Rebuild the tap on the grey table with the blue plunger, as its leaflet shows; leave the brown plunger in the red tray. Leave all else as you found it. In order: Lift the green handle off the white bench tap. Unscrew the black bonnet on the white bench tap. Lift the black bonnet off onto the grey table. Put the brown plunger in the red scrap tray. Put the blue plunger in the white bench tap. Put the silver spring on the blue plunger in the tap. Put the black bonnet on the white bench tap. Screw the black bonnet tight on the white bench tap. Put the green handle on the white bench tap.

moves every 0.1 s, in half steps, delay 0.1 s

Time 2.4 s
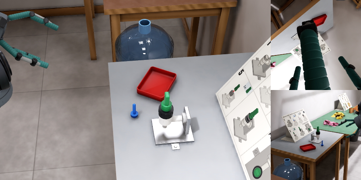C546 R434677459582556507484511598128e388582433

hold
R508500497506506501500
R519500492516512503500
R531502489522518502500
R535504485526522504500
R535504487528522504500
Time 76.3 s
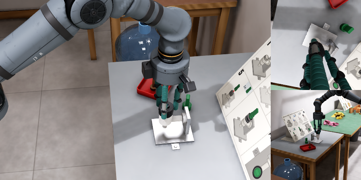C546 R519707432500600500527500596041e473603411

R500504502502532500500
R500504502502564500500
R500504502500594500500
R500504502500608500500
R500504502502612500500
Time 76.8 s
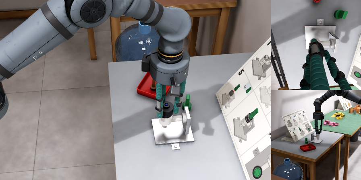C546 R519707432500600500574500568041e473603411

R500504502502612500500
R500504502502612500500
R500504502502612500500
R500504502502610500500
R500504502502610500500
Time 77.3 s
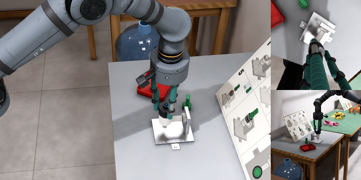C546 R519707432500600500596500470041e473602412

R500504502502612500500
R500504502502612500500
R500504502502612498500
R500504502500612498500
R500504502500612500500
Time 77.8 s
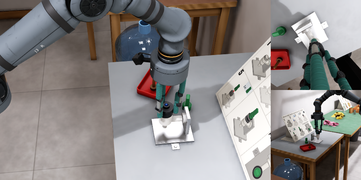C546 R519707432500600500523500403041e473601414

R500504502502610498500
R500504502500610498500
R500504502500612500500
R500504502500612500500
R500504502500612500500
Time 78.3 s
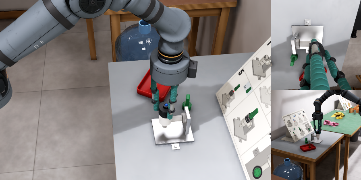C546 R519707432500600500428500431041e473600415

R500504502500612500500
R500504502500610500500
R500504502500612500500
R500504502500612500500
R500504502500612500500
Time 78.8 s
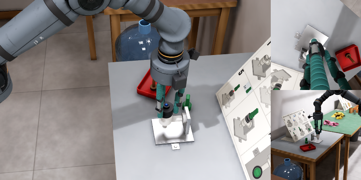C546 R519708432500600500404500527041e473600417

R500504502500612500500
R500504502500604500500e500500500
R500504502500566500500
hold
hold
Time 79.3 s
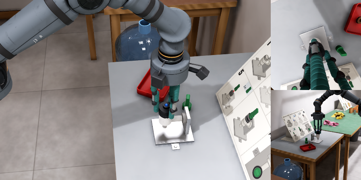C546 R519708432500600500453500588041e473600418

hold
R500502500500500500511
R500502500500492500500
R500502500500454500500
R500500500500416498500
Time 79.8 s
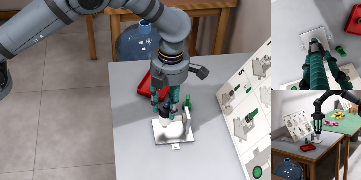C546 R519708432500600500447500585049e473600418

R500500500500398500500
R500500500500394500500
R500500500500394500500
R500498500500394500500
R500500500500394500500
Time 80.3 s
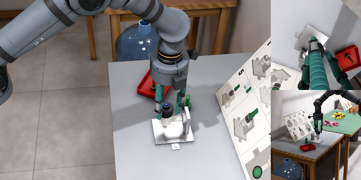C546 R519708432500600500400500505052e473599417

R500500500500394500500
R500500500500396502500
R500500500500396502500
R500500500500394500500
R502500500500394500500
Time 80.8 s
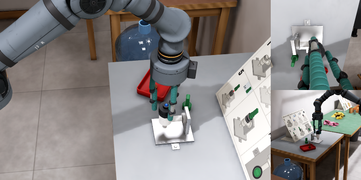C546 R519708432500600500441500419052e473600415

R500500500500394500500
R500500498500394500500
R500500500500394500500
R500500500500394500500
R500500500500394502500
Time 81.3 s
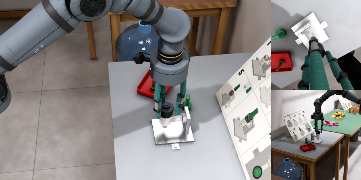C546 R519708432501600500536500407052e473601413

R500500500500396502500
R500502500500394500500
R500502500500394500500
R500500500500394500500
R500500500500394500500
